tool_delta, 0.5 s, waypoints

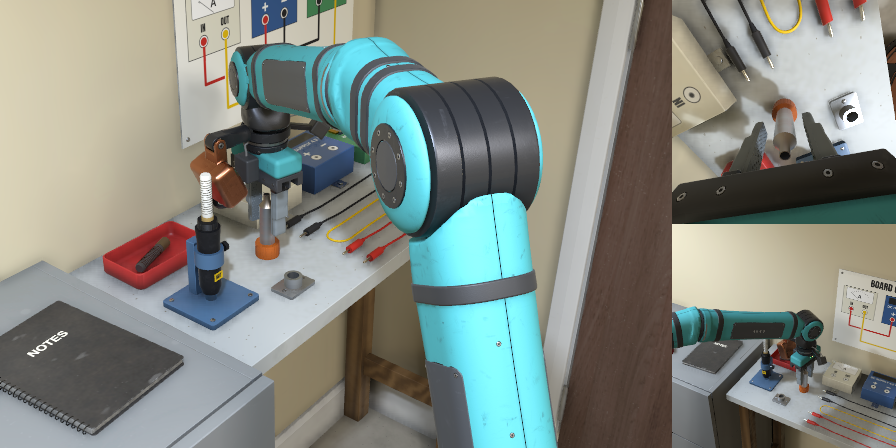R -85 663 1173, 0 100 0, 66 0 -76, 46. Camera 723, 1 50 87, 100 -3 0

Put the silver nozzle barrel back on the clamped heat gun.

R500500515500500500500
